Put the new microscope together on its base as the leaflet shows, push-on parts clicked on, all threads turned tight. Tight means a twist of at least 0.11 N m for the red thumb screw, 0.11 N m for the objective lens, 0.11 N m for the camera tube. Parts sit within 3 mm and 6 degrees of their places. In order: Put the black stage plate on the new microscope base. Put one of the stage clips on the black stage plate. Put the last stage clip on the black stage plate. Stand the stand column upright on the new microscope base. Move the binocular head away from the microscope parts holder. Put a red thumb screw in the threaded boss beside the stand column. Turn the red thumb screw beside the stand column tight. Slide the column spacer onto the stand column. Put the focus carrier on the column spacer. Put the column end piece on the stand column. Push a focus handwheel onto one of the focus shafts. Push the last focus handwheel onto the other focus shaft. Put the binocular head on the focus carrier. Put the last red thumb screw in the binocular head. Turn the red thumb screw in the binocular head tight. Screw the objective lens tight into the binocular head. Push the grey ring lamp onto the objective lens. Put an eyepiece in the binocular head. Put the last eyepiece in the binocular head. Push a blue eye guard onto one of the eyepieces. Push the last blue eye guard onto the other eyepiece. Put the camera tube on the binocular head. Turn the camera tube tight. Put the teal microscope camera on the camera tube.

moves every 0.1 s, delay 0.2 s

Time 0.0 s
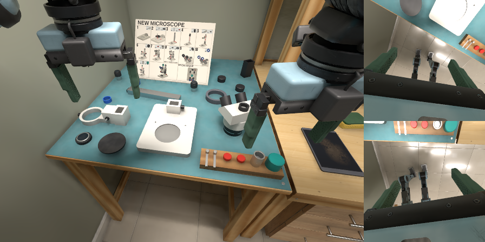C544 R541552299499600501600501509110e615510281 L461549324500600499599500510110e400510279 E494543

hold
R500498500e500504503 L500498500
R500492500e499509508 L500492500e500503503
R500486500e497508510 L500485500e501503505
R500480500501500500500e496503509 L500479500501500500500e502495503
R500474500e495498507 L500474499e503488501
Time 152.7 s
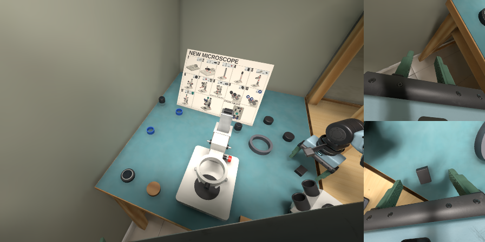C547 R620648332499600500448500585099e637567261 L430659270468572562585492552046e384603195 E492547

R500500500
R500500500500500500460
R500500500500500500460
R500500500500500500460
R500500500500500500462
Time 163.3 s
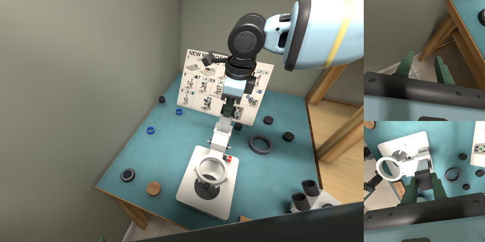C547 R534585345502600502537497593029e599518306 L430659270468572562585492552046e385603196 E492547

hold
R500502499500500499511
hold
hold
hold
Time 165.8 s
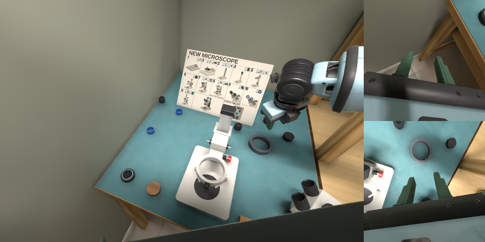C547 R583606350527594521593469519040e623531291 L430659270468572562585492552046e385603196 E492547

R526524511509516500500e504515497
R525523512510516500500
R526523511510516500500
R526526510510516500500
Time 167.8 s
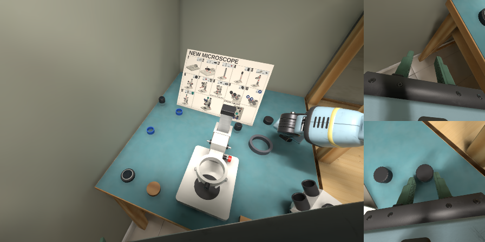C547 R622646372553574541562500421040e618557295 L430659270468572562585492552046e384603196 E492547

hold
R500499500
R500498500
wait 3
R503507502501500500522
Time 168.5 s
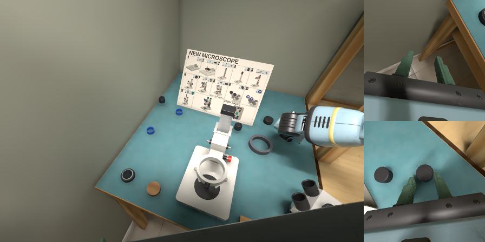C547 R622645372553575541562500422040e618556295 L430659270468572562585492552046e384603196 E492547

R507514505
R509517507
R509515508
R509514507
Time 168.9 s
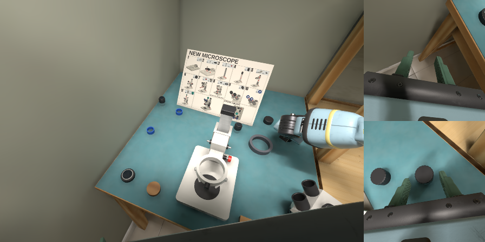C547 R625650374553574542562500421062e616560296 L430659270468572562585492552046e384603196 E492547

R508511506e492506505
R504506504
hold
hold
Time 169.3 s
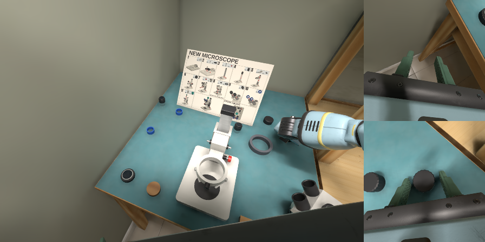C547 R628655376553574542562500422062e613562298 L430659270468572562585492552046e384603195 E492547

hold
R500501499500500500474
hold
R500500500
hold
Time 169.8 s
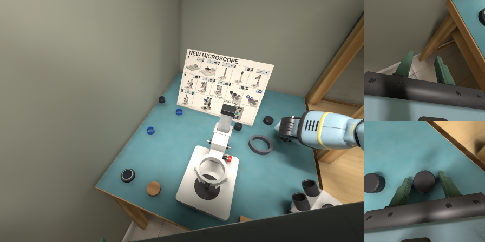C547 R628655376553574542562500422046e613563298 L430659270468572562585492552046e384603195 E492547

R499494500500501501500 L504499505501500499500
R497486499500502502500 L512497514502501497500
R493483496500504505500 L521494525504502495500e510513514
R487488492500507508500 L529491535507503493500e515517519
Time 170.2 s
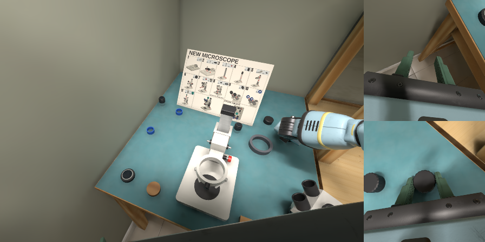C547 R627653376552575541561501421044e614561297 L432659271469572562585491552046e386605197 E492547

R481492490500510511500 L534488540508505492500e518518521
R478492490500512512500 L535486541508505492500e519517523
R476490489499512513500 L533485537507505493500
R475488489499511513500 L529485530506505494500
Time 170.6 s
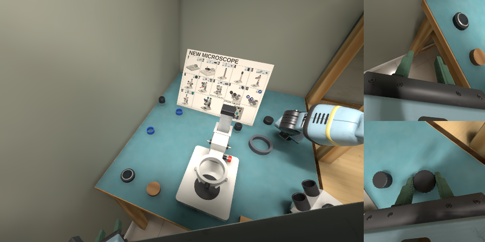C547 R621648372546581536551509414044e618557295 L445655287480568571586477546046e394612206 E492547

R475485488499511513500 L526486526506505495500
R474482488498511514500 L526484526506505495500
R473478488498510514500e508487495 L529481528507505495500e514508523
R472474487498510514500 L533477531508506495500e516508527
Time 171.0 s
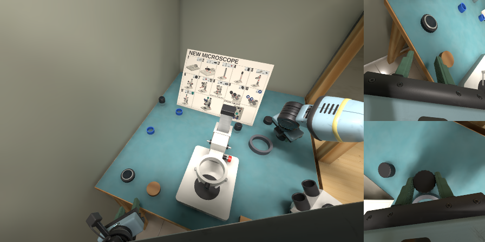C547 R610642367535590528533516407044e621554293 L458648300491562578586465537046e401617214 E492547

R472470485497510514500 L537473532508508494500e518507528
R472466484496509514500 L538471530508508495500e519505528
R474463484496507513500 L538469528508508495500e519503529
R477463484497506512500 L539467526508509496500e519502529
